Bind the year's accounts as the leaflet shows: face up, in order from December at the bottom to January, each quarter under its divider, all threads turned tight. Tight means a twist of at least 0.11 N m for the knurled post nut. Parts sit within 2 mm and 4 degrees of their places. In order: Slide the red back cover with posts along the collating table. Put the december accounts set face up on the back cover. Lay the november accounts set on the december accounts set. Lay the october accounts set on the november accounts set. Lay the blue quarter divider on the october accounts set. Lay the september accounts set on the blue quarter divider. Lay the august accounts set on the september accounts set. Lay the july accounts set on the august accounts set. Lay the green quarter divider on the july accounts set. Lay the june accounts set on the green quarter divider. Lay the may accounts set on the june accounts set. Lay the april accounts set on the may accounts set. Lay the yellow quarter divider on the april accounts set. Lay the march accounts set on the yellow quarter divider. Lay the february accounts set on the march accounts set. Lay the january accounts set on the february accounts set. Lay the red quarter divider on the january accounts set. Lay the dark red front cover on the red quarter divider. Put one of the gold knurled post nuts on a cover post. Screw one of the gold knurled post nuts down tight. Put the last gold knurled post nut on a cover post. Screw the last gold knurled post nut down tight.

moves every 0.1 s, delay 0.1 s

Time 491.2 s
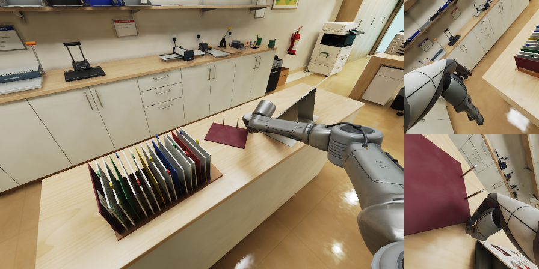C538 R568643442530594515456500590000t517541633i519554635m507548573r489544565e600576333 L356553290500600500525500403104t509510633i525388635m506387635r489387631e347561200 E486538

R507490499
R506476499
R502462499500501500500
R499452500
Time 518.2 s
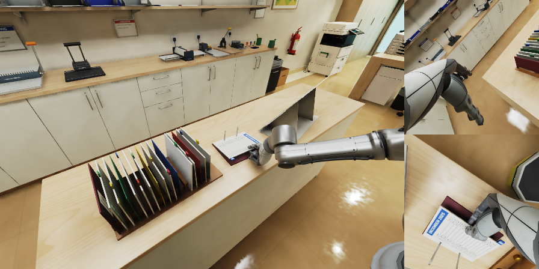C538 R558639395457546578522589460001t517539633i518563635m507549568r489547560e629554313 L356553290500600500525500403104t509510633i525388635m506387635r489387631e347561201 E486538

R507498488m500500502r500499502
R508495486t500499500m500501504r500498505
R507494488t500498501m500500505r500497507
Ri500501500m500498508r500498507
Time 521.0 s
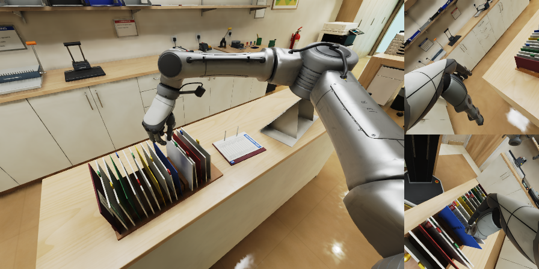C538 R464590354503599517432515428000t517539635i517562636m507547581r489543571e562532346 L357553290500600500525500403104t509510633i525388635m506387635r489387631e347561201 E486538

R440500469486516505500e457510503
R445507471490512504500e458509501
R454518475494507503500
R469523483497504502500
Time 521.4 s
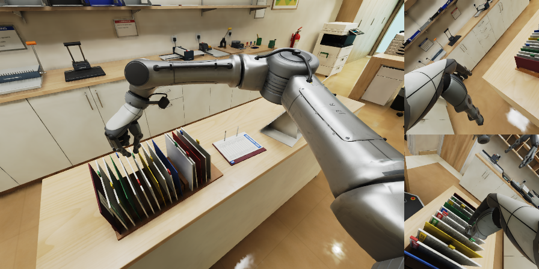C538 R441593342501600501420502440000t517539635i517562636m507547581r489543571e546535346 L357553290500600500525500403104t509510633i525388635m506387635r489387631e347561201 E486538

R486520491
R497513497
R501507499
hold
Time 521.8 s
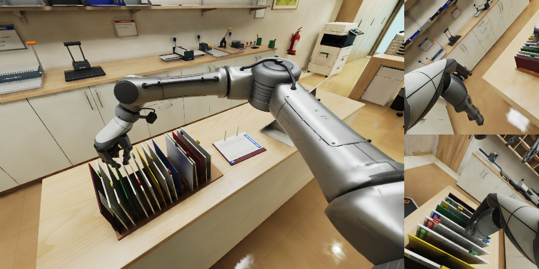C538 R437599339501600500419500441000t517539635i517562636m507547581r489543571e542539346 L357553290500600500525500403104t509510633i525388635m506387635r489387631e347560201 E486538

hold
hold
hold
hold
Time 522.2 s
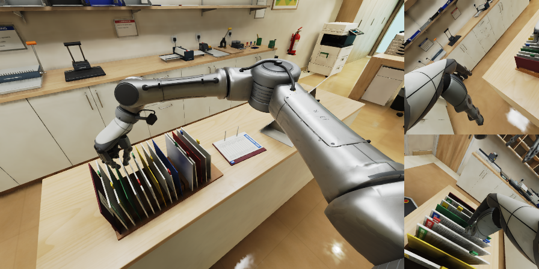C538 R437600339500600500419500441000t517539635i517562636m507547581r489543571e542540346 L357553290500600500525500403104t509510633i525388635m506387635r489387631e347561201 E486538

hold
hold
R503499499
hold
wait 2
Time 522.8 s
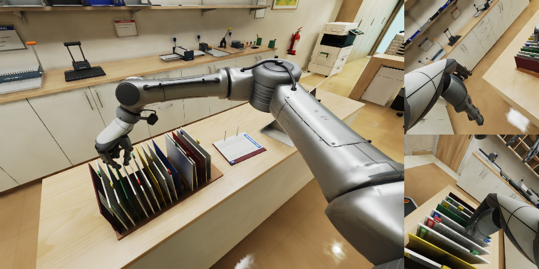C538 R438600339500600500419500441000t517539635i517562636m507547581r489543571e543540346 L357553290500600500525500403104t509510633i525388635m506387635r489387631e347561201 E486538

R501502499
R501504499
R502507499
R502509500
R502511500
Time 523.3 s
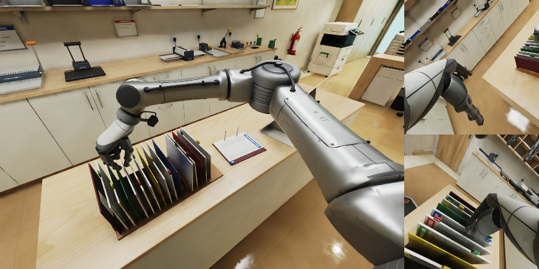C538 R438602339500600500419500441000t517539635i517562636m507547581r489543571e543541347 L357553290500600500525500403104t509510633i525388635m506387635r489387631e347561201 E486538

R502511500
R503511500e500505500
R504510500
R505507501
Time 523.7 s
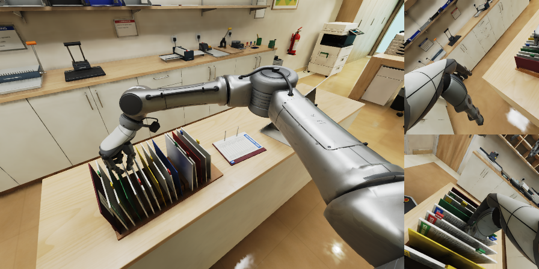C538 R438607340500600500419500441000t517539635i517562636m507547581r489543571e543543347 L357553290500600500525500403104t509510633i525388635m506387635r489387631e347561201 E486538

R504504501
R503501501
hold
hold
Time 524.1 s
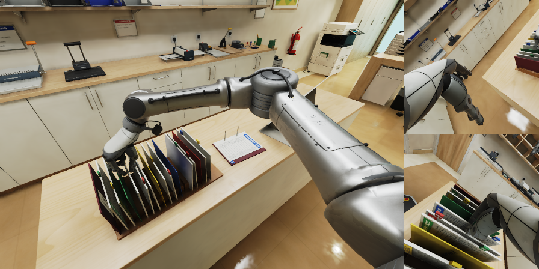C538 R439609340500600500419500441000t517539635i517562636m507547581r489543571e544544347 L357553290500600500525500403104t509510633i525388635m506387635r489387631e347561201 E486538

hold
Rt501504500i501496500
Rt501506500i501494500
Ri501494500
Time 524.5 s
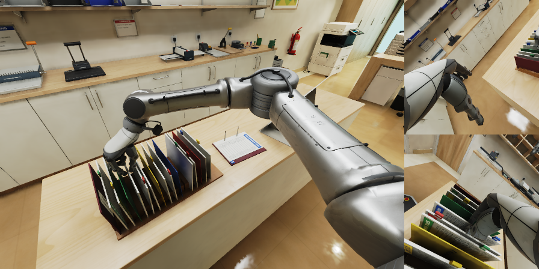C538 R439609340500600500419500441000t517542635i518560636m507547581r489543571e544544347 L357553290500600500525500403104t509510633i525388635m506387635r489387631e347561201 E486538

Rt501508497i501491496m500500499
Rt503524489i505475488m500500497r500500497
Rt505539479i508463477m500500496
R501496499t506542475i509460473r500500497
